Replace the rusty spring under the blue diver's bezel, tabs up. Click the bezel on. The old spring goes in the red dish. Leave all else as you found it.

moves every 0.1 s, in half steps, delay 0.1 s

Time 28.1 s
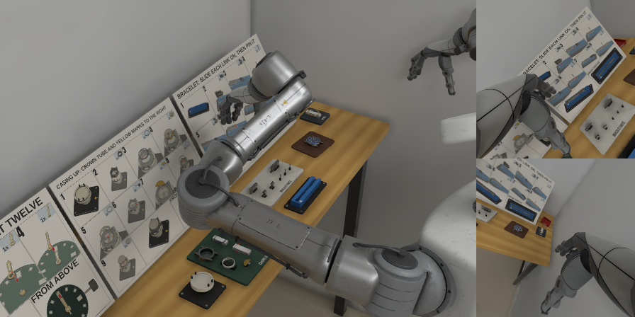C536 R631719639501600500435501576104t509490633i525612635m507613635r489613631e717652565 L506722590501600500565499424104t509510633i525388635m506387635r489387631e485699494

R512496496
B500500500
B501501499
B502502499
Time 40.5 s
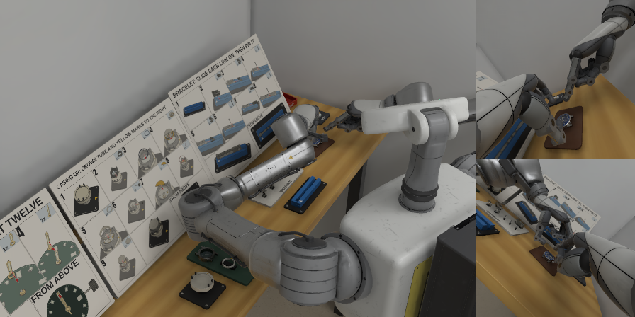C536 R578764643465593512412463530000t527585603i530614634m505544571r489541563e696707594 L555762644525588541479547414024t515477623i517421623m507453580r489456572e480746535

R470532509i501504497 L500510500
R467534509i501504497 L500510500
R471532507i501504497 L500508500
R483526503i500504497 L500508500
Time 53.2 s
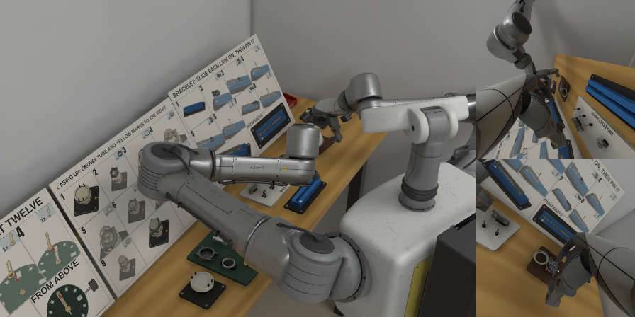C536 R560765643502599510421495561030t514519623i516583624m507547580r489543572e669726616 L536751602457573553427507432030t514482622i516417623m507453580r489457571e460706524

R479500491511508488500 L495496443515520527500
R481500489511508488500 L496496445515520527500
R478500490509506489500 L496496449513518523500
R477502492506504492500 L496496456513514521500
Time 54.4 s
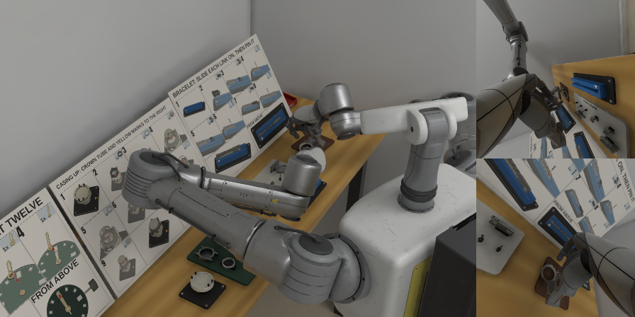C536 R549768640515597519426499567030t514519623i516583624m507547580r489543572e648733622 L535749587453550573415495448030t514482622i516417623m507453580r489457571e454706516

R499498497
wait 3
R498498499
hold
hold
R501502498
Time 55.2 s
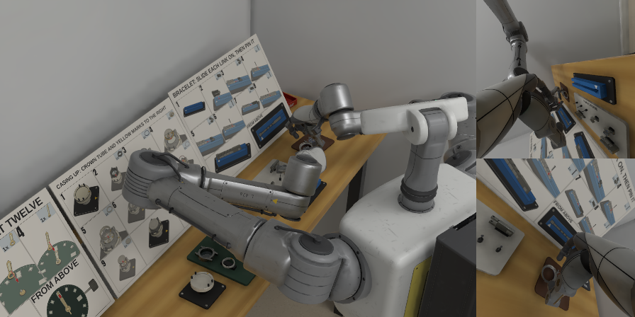C536 R549768641515597519426499567030t514519623i516583624m507547580r489543572e647733622 L535749587453550573415495448030t514482622i516417623m507453580r489457571e454706516

R504508498
R506510499
R503508499
R501504498
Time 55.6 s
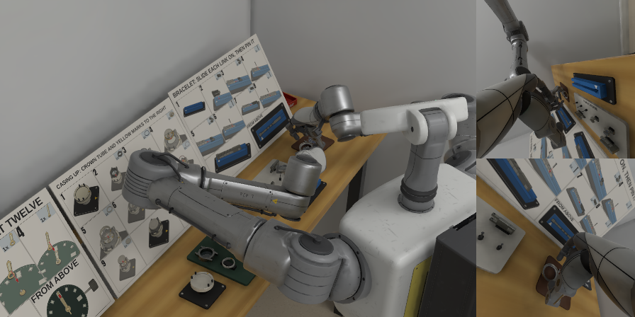C536 R549769641515597519426498567030t514519623i516583624m507547580r489543572e648734622 L535749587453550573415495448030t514482622i516417623m507453580r489457571e454706516

R501502498
hold
hold
hold
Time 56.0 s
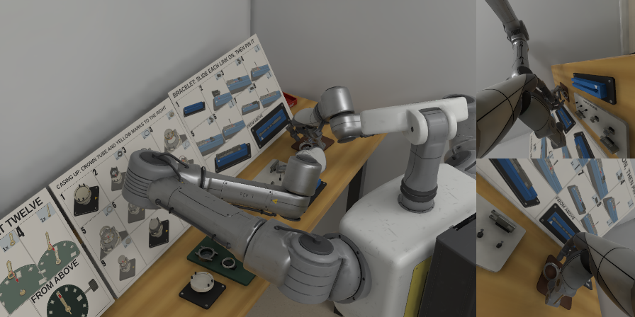C536 R549770641515597519426499567030t514519623i516583624m507547580r489543572e649734622 L535749587453550573415495448030t514482622i516417623m507453580r489457571e454706516

R499504497
R498508496
R498510499
R500508500
R501504498
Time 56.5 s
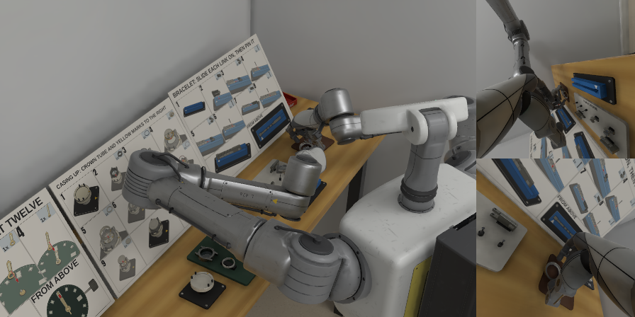C536 R549772641515597519426499567030t514519623i516583624m507547580r489543572e649735622 L535749587453550573415495448030t514482622i516417623m507453580r489457571e454706516

hold
hold
Rt500502499i500498499
R499498497t501505499i501495499
Rt501508500i501492500
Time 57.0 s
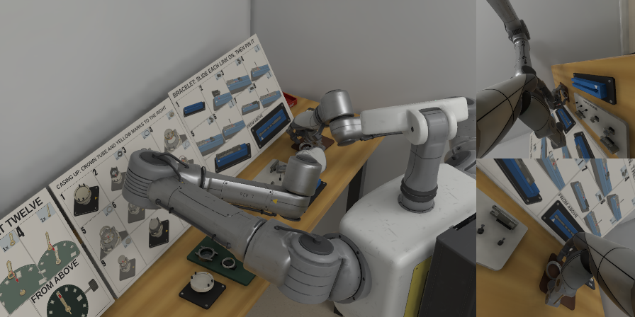C536 R549773641515597519426499567030t514519622i516583624m507547580r489543572e649736621 L535749587453550573415495448030t514482622i516417623m507453580r489457571e454706516

Rt501510500i501490500
Rt500503500i500495500
Rt499500499i500499499r500500499
Rt500502499i501497498m500500497r500500497
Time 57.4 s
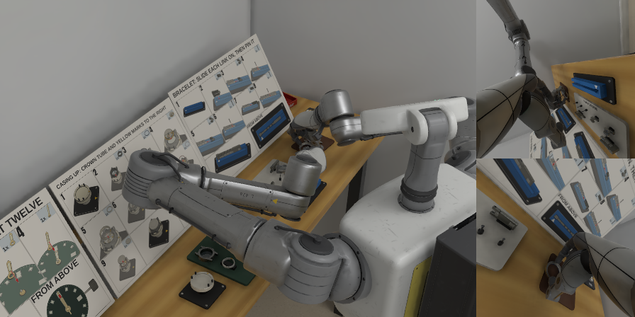C536 R549773641515597519426498567019t516526623i517575624m507547580r489543572e649736621 L535749587453550573415495448030t514482622i516417623m507453580r489457571e454706516

Rt500502499
Rt500504499i501495499m500500496r500500497
Rt500505499i500494499m500500497r500500497
Rt500503500i500496500m500500497r500500497
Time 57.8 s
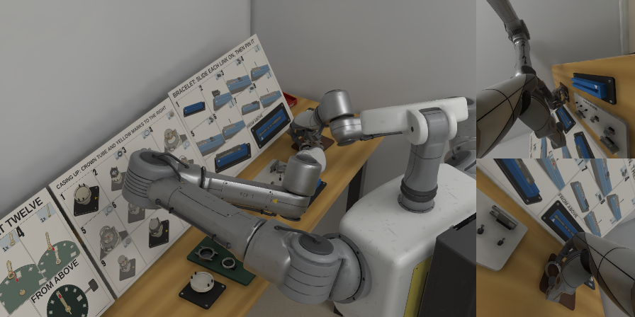C536 R549773641515597519426498567019t516525622i518575623m507547577r489543568e649736621 L535749587453550573415495448030t514482622i516417623m507453580r489457571e454706516

Rt500502500i500497500m500500497r500500497
Rr500501498
Rt500503500
Ri500496499
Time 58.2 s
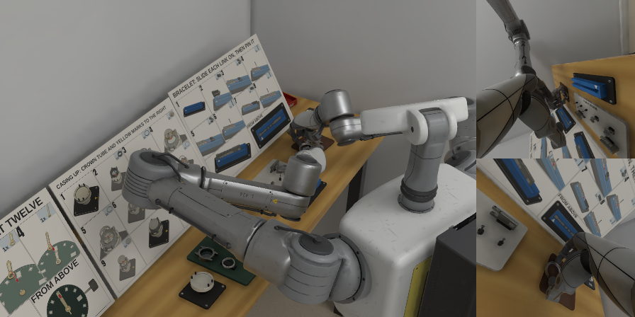C536 R549773641515597519426498567019t516525622i517574624m507547573r489544565e649736621 L535749587453550573415495448030t514482622i516417623m507453580r489457571e454706516

Rt500504499i501496498m500501499r500501499
Rt500505499i501495498m500501498r500501498
Ri501494498m500500497
Rt500505499i500495499m500500498r500501498
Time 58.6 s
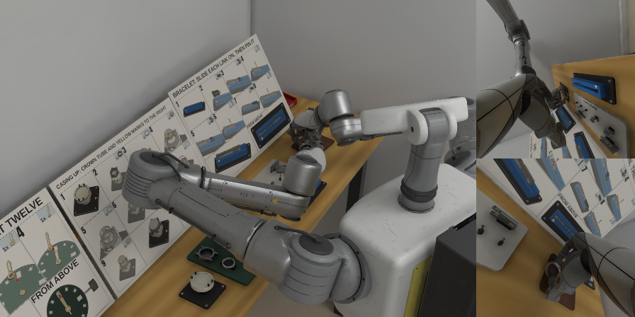C536 R549773641515597519426498567020t516525622i517574623m507548572r489545564e649736621 L535749587453550573415495448030t514482622i516417623m507453580r489457571e454706516

R499498497i501494499m500501498
R498494496
R498490496i501495499r500500499
R499484494t500503499i500497499m500499501r500500501
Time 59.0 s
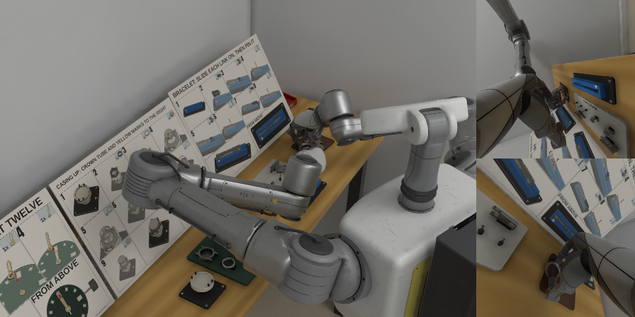C536 R549773641515597519426499567020t516525622i517574624m507549569r489546561e649736621 L535749587453550573415495448030t514482622i516417623m507453580r489457571e454706516

R502478494i500498499m500499502r500499502
R503474492m500499503r500499503
R501474491t500502500m500500503
R501474491
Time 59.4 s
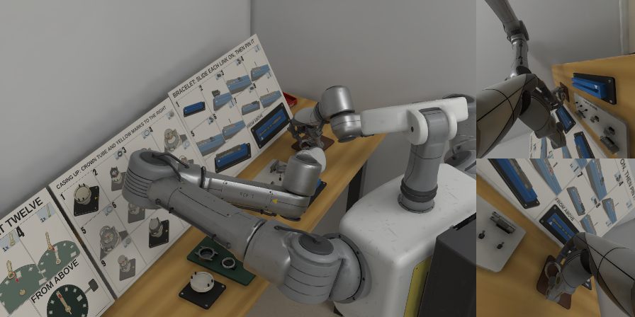C536 R549769640515597519426498567019t516526622i517575624m507548571r489545563e649734622 L535749587453550573415495448030t514482622i516417623m507453580r489457571e454706516

R500478493t500503500i500496499r500500501
R501488496
hold
hold
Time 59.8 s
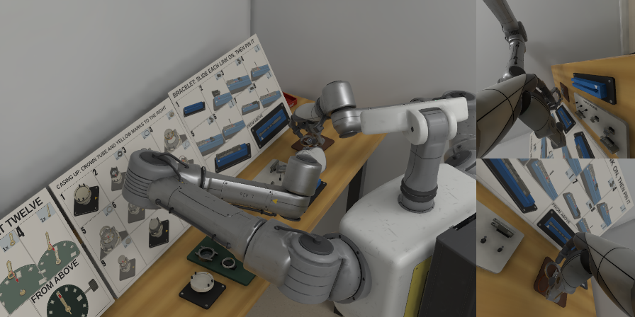C536 R550765639515597519426498567020t515525623i517574624m507548573r489545565e648732622 L535749587453550573415495448030t514482622i516417623m507453580r489457571e454706516

hold
R502490497488502499500 L509500504504506508500
R506482494477504499500e498476503 L518502509510512514500
R509478494469506499500 L523504513511514517500
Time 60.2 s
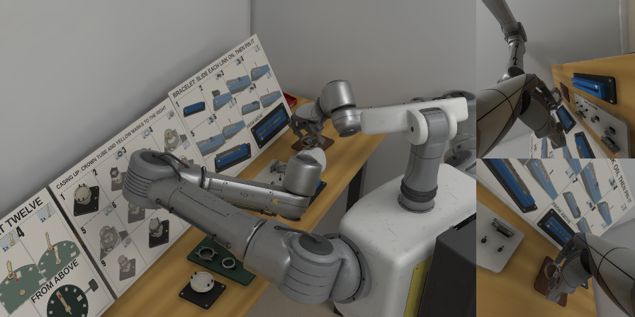C536 R550765639515598516426501567020t515525623i517574624m507548573r489545565e648731622 L536749587453548574414494450030t514482622i516417623m507453580r489457571e455706517

R509476494467506499500 L522506514512514518500
R509476494467506499500 L523506516512514518500
R508478491469506499500t501505499i501496499 L524504514512514518500
R508478491469506499500i501495498m500500499r500500499 L524504514511516519500
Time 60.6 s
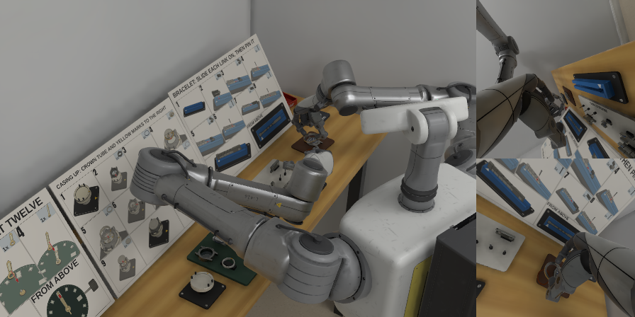C536 R552761637516598492429517568019t515525623i517574624m507548573r489545565e649726623 L541750591456535582410486458030t514482622i516417623m507453580r489457571e458708522

R510480492467506499500t501506498m500500498r500500498 L523504516511516519500
R510482492467506499500i501494498m500500497r500501497 L523502516512516518500
R510482492469504499500m500500497 L522504514512514518500e516500516
R508482491469504499500 L523504516514514519500e515498517
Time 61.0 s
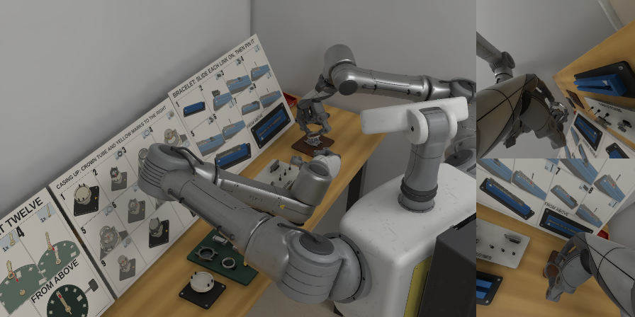C536 R554757635516593468432534565019t516526622i518574624m507548571r489546563e649723623 L546750595461522590409477466030t514482622i516417623m507453580r489457571e462708526

R509484489468506498500t500505499i500495498 L523504516512516518500e513498513
R507488493468506498500m500500501 L523504516512516518500e511500512
R506490494469506499500r500500501 L520504516512514518500e513498513
R506494494468506501500t500503499i500497499m500500502r500499501 L520504516512514518500
